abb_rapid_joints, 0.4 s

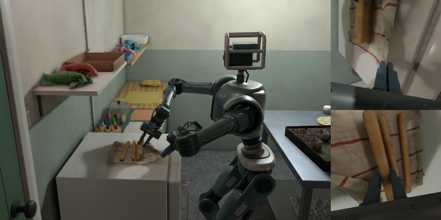R joints 91 16 -103 98 56 -73 -3, 524 -3 49, 54 3 -84, 84 5 54, 20. L joints 80 41 -105 140 23 -91 13, 402 123 50, 72 -1 -70, -70 1 -72, 2. Torso joints 367. Base. Camera 320 1575 773, 5 -95 -32, -100 -5 0
T_ROB_R: MoveAbsJ [90.9,16.1,-103.1,98.3,55.6,-73.1,-2.6], vmax, fine, tool0;
T_ROB_R: g_MoveTo 20.4;
T_ROB_L: MoveAbsJ [80.1,41.5,-105.3,139.7,23.4,-91.2,12.5], vmax, fine, tool0;
T_ROB_L: g_MoveTo 1.7;
Set_torso [366.9];
Set_base [0.0,0.0,0.0];

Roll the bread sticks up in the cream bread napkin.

T_ROB_R: MoveAbsJ [91.0,16.0,-105.9,100.5,48.5,-72.4,2.8], vmax, fine, tool0;
T_ROB_R: g_MoveTo 19.9;
T_ROB_L: MoveAbsJ [80.1,41.5,-105.3,139.8,23.4,-91.2,12.6], vmax, fine, tool0;
T_ROB_L: g_MoveTo 1.4;
